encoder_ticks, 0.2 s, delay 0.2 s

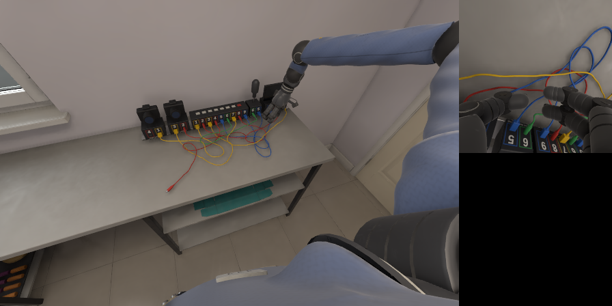R joints 106 59 -124 89 -60 16 6, 808 -507 83, 9 21 -97, -44 88 15, 20, tips 0 -22 159, 15 21 160, -15 21 160. Torso joints 757. Base. Head -19 49. Camera 131 -34 709, 62 -21 -76, -32 -95 0
3258,2717,643,3062,1366,2235,2113,20,0,-22,159,15,21,160,-15,21,160,757,0,0,2048,1836,2603

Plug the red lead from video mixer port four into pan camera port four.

3264,2672,642,3159,1358,2214,2051,20,0,-22,158,15,21,160,-15,20,160,757,0,0,2048,1836,2603
